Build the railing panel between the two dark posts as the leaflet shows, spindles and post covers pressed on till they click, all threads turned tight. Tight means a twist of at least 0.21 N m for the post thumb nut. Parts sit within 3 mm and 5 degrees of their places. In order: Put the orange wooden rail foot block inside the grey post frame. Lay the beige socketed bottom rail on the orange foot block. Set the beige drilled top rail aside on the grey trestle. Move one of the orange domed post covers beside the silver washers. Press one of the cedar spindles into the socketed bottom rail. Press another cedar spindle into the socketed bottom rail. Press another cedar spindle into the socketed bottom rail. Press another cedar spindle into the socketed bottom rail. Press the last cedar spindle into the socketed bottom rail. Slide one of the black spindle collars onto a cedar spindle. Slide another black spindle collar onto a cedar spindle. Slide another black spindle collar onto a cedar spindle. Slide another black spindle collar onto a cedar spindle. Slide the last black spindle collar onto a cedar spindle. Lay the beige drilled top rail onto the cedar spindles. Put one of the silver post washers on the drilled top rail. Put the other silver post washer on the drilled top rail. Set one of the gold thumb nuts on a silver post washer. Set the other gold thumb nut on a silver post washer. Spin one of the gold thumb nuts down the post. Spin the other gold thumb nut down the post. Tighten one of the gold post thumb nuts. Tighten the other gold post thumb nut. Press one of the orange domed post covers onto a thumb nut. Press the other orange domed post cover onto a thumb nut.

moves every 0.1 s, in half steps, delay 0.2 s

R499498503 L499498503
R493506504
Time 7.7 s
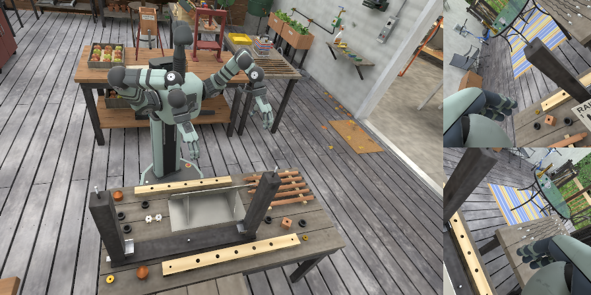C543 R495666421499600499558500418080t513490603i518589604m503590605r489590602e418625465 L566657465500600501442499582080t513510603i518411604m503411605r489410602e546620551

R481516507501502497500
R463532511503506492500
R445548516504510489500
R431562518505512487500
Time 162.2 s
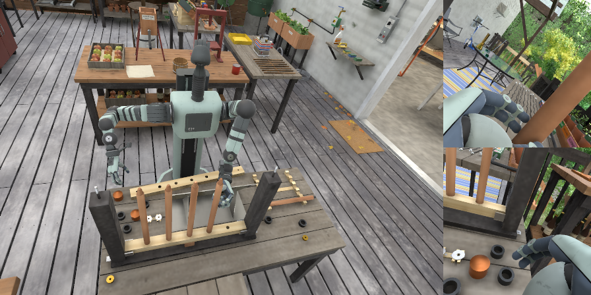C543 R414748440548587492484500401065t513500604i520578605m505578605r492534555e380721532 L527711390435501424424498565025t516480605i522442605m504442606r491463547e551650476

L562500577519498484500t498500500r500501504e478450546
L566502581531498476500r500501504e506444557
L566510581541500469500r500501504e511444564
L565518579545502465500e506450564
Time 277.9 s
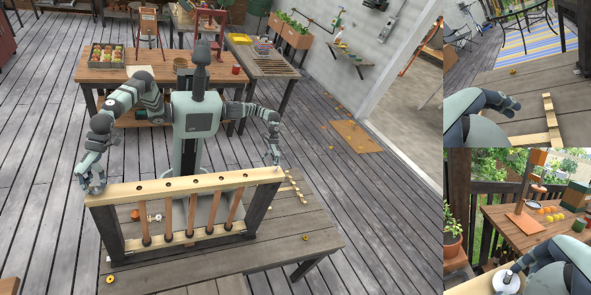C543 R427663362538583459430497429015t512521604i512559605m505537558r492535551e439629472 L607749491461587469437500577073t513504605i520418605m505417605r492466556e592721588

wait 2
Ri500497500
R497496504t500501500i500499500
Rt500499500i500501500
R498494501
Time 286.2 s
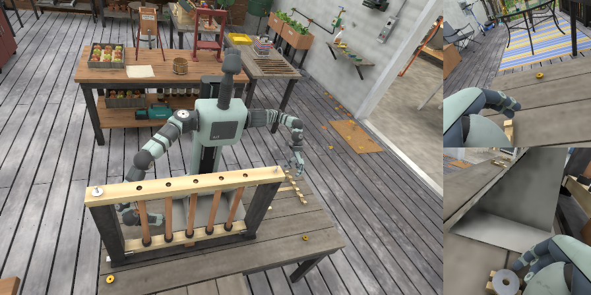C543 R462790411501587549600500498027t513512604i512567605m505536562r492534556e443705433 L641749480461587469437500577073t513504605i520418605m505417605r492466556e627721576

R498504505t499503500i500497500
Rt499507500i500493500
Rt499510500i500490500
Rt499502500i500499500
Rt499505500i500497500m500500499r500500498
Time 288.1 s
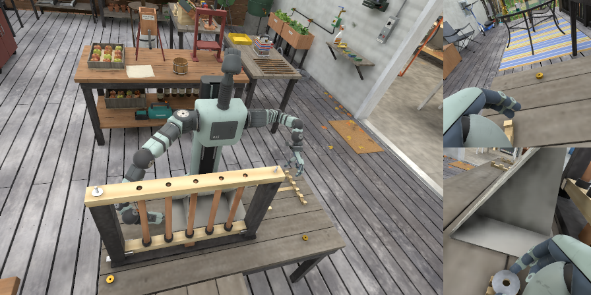C543 R461785412501587550600500498016t513518604i513558605m505537558r492535552e443700432 L641749480461587469437500577073t513504605i520418605m505417605r492466556e627721576

R492386502504502498500t501503500i500497500e481408520
R495380503504502498500e482414527
R498378505504502500500t500503500
R504378505504502500500t500503500i500496499
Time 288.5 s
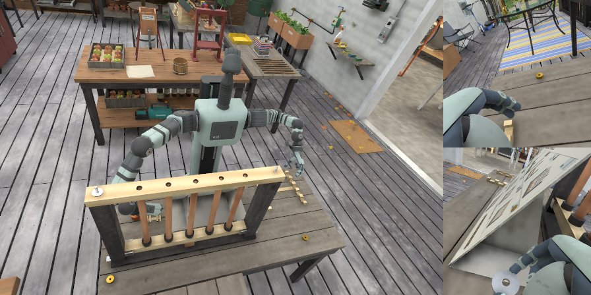C543 R460764411503587550600499496016t514518604i513558605m505536558r492535552e442682434 L641749480461587469437500577073t513504605i520418605m505417605r492466556e627721576

R513380505505504502500t500504500
R519380506505504502500
R526382507504506505500
R533384508504506505500
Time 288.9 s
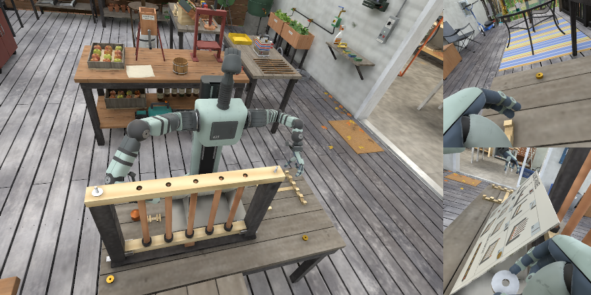C543 R460741412503585552600500494016t514518605i513558605m505536558r492535552e439666441 L641749480461587469437500577073t513504605i520418605m505417605r492466556e627721576

R542384508505506506500
R548388508505508506500
R554392507505510506500
R561396506505510506500
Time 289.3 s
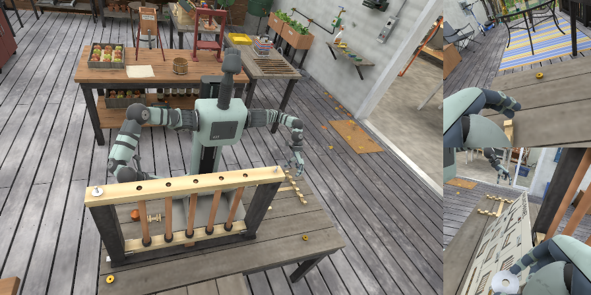C543 R467713414502584555599504489015t514519605i513557605m505536558r492535552e437653451 L641749480461587469437500577073t513504605i520418605m505417605r492466556e627721576

R569400504506512508500
R574406502508514507500
R582412500510516506500
R588420497509520505500
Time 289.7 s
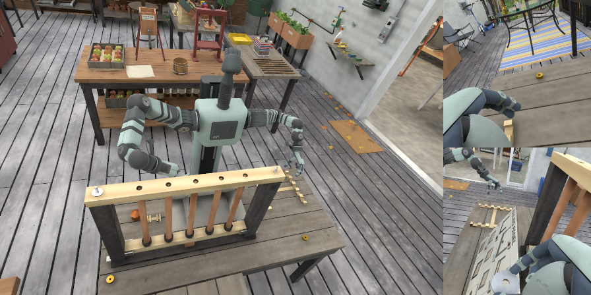C543 R480692415502582558598510482015t514519605i513557605m505536558r492535552e437647457 L641749480461587469437500577073t513504605i520418605m505417605r492466556e627721576

R594428497509522505500
R600436496509524505500
R605444496509526505500
R607452497508528503500
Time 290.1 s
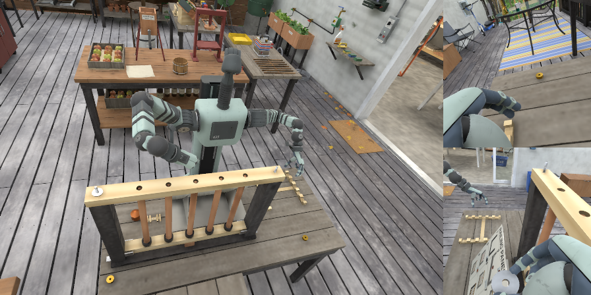C543 R498675415506578563594516470015t514519605i513557605m505536558r492535552e441644457 L641749480461587469437500577073t513504605i520418605m505417605r492466556e627721576

R608458498506530504500
R610462502505532502500
R612464506504536503500
R614466509499538503500
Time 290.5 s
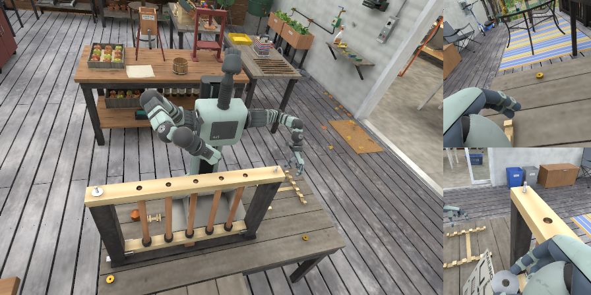C543 R522664414517574565586522453015t514519605i513557605m505536558r492535552e452639455 L641749480461587469437500577073t513504605i520418605m505417605r492466556e627721576

R612468515495542503500
R608472516493544504500
R597474517488546503500
R586480516484546503500
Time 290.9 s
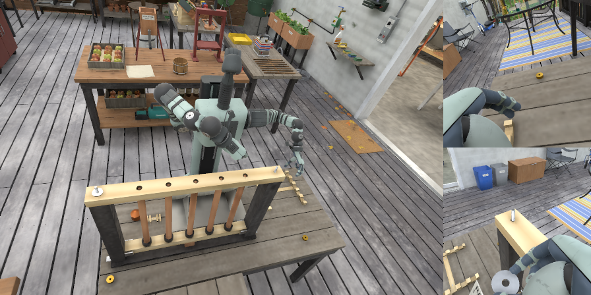C543 R547658415532575558569524432015t514519605i513557605m505536558r492535552e465631459 L641749480461587469437499577073t513504605i520418605m505417605r492466556e627721576

R569484513482544504500
R553488508482542504500
R540494500480538505500e549488550
R532500493480534505500e541496529
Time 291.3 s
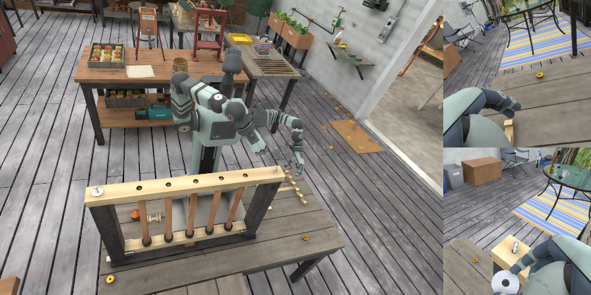C543 R566654417545581537543517411015t514519605i513557605m505536558r492535552e479624472 L642749480461587469437499577073t513504605i520418605m505417605r492466556e627721576

R527506478482530504500e544502517
R524512462484528503500e553506508
R519518448488520503500
R518520445494510501500
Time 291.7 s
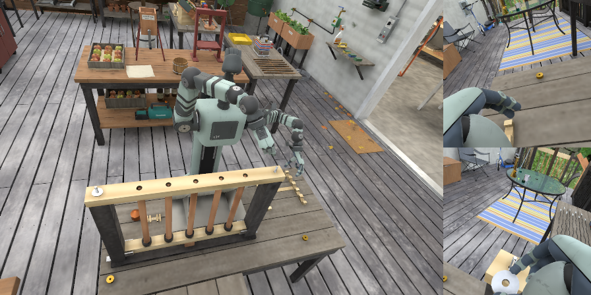C543 R573654416549586516521507402015t514519605i513557605m505536558r492535552e488622480 L641749480461587469437500577073t513504605i520418605m505417605r492466556e627721576

R511516454
R505510469
R498502487498500501500
R497500499
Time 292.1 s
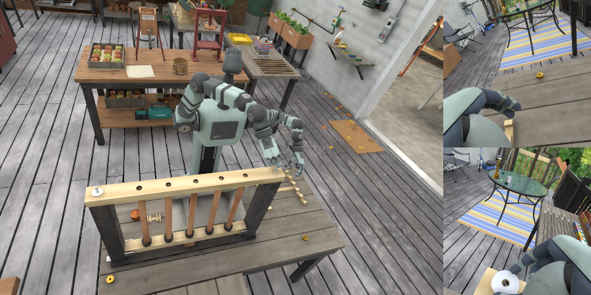C543 R578658405549587505509500400015t514519605i513557605m505536558r492535552e497625475 L642749480461587469437499577073t513504605i520418605m505417605r492466556e627721576

hold
hold
hold
hold
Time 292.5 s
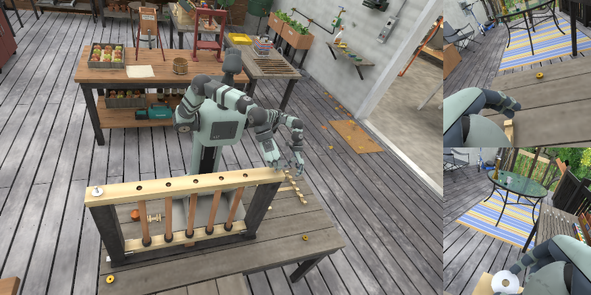C543 R579659402548588504509500400015t514519605i513557605m505536558r492535552e498626474 L641749480461587469437500577073t513504605i520418605m505417605r492466556e627721576

R496498502
hold
R496498500
hold
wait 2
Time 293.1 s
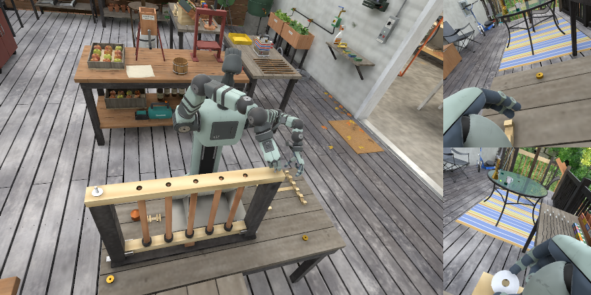C543 R579659402548588504509500400015t514519605i513557605m505536558r492535552e498626474 L641749480461587469437500577073t513504605i520418605m505417605r492466556e627721576

R495502504
R494506505
R495510504
R496512502
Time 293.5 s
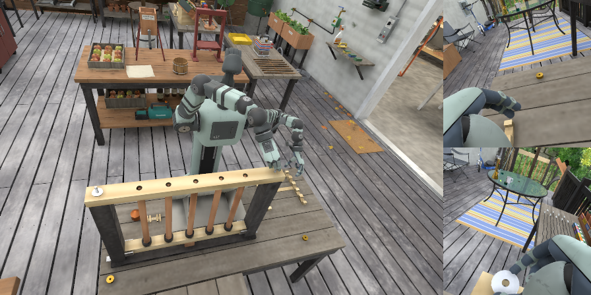C543 R578659402548588504509500400015t514519605i513557605m505536558r492535552e498626474 L642749480461587469437499577073t513504605i520418605m505417605r492466556e627721576

R496516502
R496520502
R496522502
R496522502
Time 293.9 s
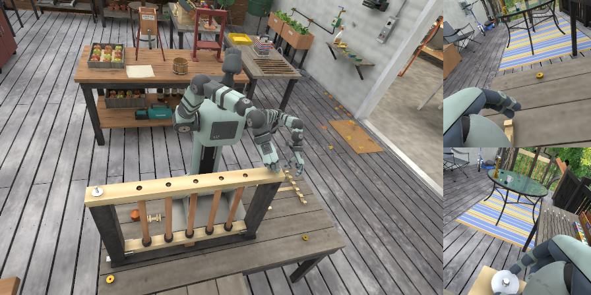C543 R578663402548588504509500400015t514519605i513557605m505536558r492535552e497626474 L642749480461587469437499577073t513504605i520418605m505417605r492466556e627721576

R496514502
hold
hold
hold
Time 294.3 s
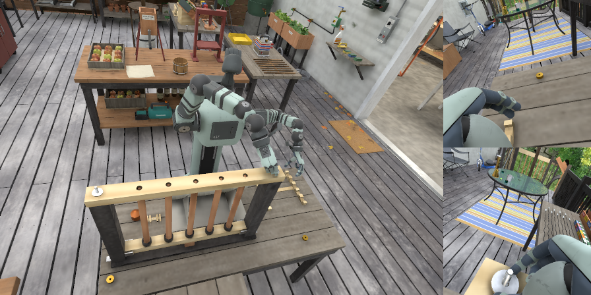C543 R578666402548588504509500400015t514519605i513557605m505536558r492535552e497626474 L641749480461587469437499577073t513504605i520418605m505417605r492466556e627721576

Li499499500m500506499
Lt500503500i497496500m499523494
Lt500505499i494494499m499541476
Lt500506499i494495499m500538462
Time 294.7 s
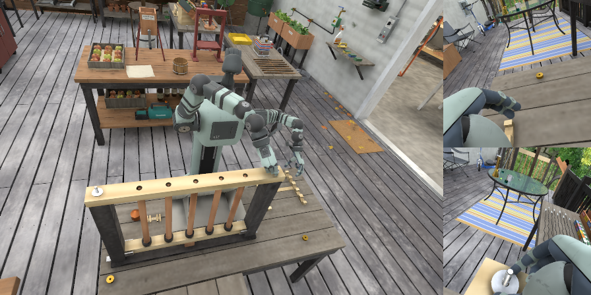C543 R578666402548588504509500400015t514519605i513557605m505536558r492535552e497626474 L641749480461587469437500577073t513504605i520418605m505418605r492466556e627721576

Lm500523467
Lm501507480
Lm501501495
Lm500500496
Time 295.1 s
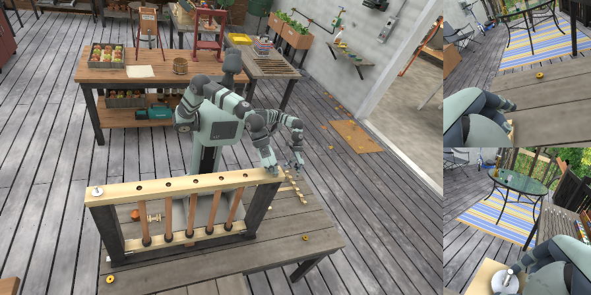C543 R578666402548588504509500400015t514519605i513557605m505536558r492535552e497626474 L641749480461587469437500577060t512510603i514412604m504463568r492466556e627721576

Rt500503499i500497500 L499498498t500499500i499502500
R499498503t500501500i500499500 L501504484501500497500t500495501i499505501
R499496503t500499500i500501500 L504510467504502494500t500492501i500508501
L508518438506502490500t500490501i500508500
R498494501t500499500i500501500 L513524413510502488500t500489500i500506499
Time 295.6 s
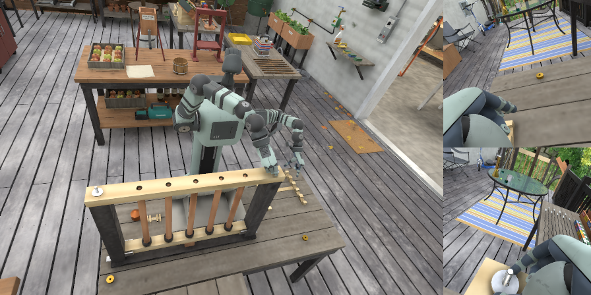C543 R578666402548588504509500400016t514519605i513558605m505536558r492535552e497626474 L642749480461587469437500577058t513510603i513415605m505463563r492466556e628720575

R498488501t500497500i500503500m500500501r500500501 L516530396511502486500t500489500
R495478504t500495500i500507500m500500502r500499502 L517532389512504483500t500495500i500504499
R492466515t499494500i500508500r500499503 L517532389511504481500t500495500i500501499
R488456530m500500503 L516530392511502481500t500499500i500499500
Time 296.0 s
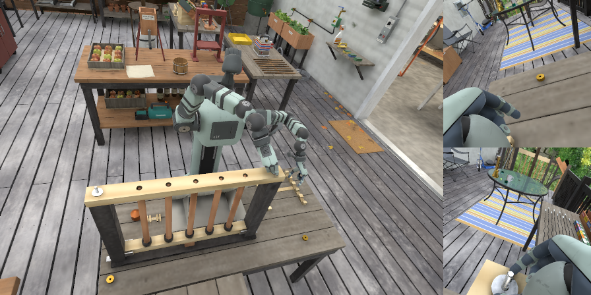C543 R578666402548588504509499400017t514518605i513559605m505536558r492535552e497626474 L644753465467591474438499578040t513498605i513426606m505463563r492466556e643713561

R481460547r500500502 L517528398510502484500t500491500i500507500m500500499r500500499
R472472561502498499500m500500502e458484527 L517528398510502484500t500501500i500502500r499500500
R456492564504496498500e427488505 L515530399510504484500t500494500i500507500r500500499
R439508561503494496500e404494486 L514530395510504484500t500503500i500498500r500500501
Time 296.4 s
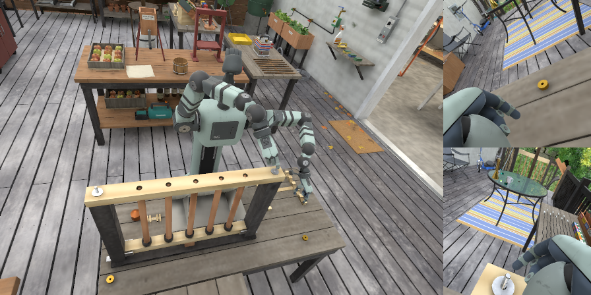C543 R577658407548588504509499400027t513512605i513567605m505536561r492534555e494624479 L649762440479597484440500580033t513492605i513428606m505463563r492466555e655692533

R421528547503494496500e391504477 L514532395511504486500m500500501
R409540538503492496500e386514471 L514534395509504487500t500503500
R401550521503492496500e381532456 L512542405509502487500
R398556510503492496500e377554440 L511546417507502488500
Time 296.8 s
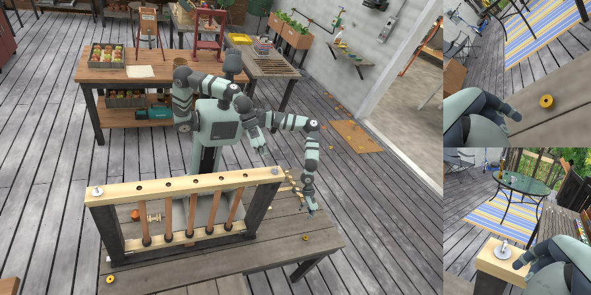C543 R565659419550586507512501401028t513511605i513567605m505536562r492534555e475622478 L654769418489599493442499581030t513490605i513431606m505463562r492466556e651682501

R393560499501494497500e381574433 L509546440505502488500
R393560494500496496500e385590438 L508542461503502492500
R395560494500496496500e393602445 L503532479
R396562493498498496500e400608464 L501520493
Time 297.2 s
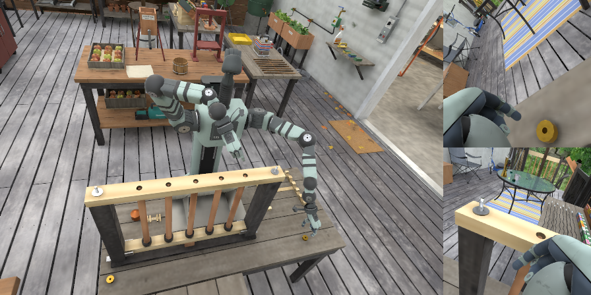C543 R544670421552585511518502402028t513511605i513567605m505536562r492534555e449632468 L656779401497600499444499583032t513492605i513430606m505463563r492466556e640689479

R397566490498500496500e407604492 L502508499
R398568492500500496500 L501502502
R402570495500500496500
R403572494498502496500 L499498503502500499500
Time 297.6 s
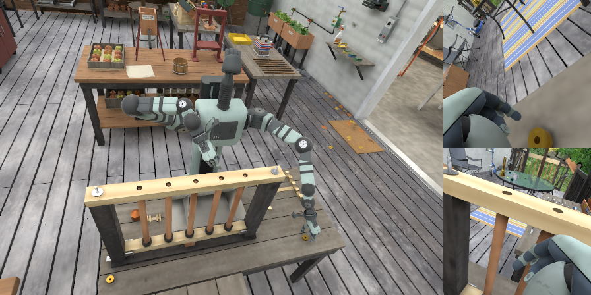C543 R525682419554583511520500402028t513511605i513567605m505536562r492534555e427654461 L657784398499600500444500583032t513492605i513430606m505463563r492466556e637693475

R406574495498504496500
R407576496498506496500
R411578501498506496500
R413578504499508498500
